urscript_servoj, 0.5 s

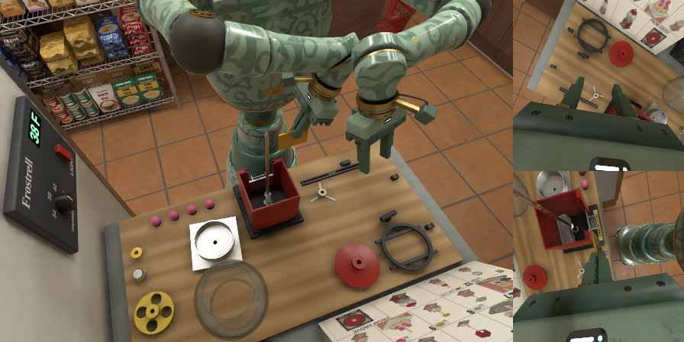R joints 107 -1 -110 100 140 -112 43, 345 -25 203, 0 -41 -91, -100 0 0, 3. L joints 92 20 -83 94 111 -118 -51, 513 73 259, 30 9 -95, 29 -96 0, 51. Torso joints 430. Base. Camera 788 -261 792, -53 15 -84, 34 94 -4
servoj([1.8734, -0.0131, -1.9218, 1.7504, 2.4492, -1.9632, 0.7507]) # right
rq_move(248) # right
servoj([1.6049, 0.3501, -1.4570, 1.6465, 1.9336, -2.0658, -0.8924]) # left
rq_move(136) # left
set_torso([0.430])
set_base([0.000, 0.000, 0.0000])

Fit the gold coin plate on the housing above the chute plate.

servoj([1.9155, 0.2626, -1.9671, 1.9287, 2.3928, -1.9731, 0.6677]) # right
rq_move(255) # right
servoj([1.6046, 0.3524, -1.4569, 1.6492, 1.9334, -2.0660, -0.8915]) # left
set_base([0.000, 0.000, -0.0002])
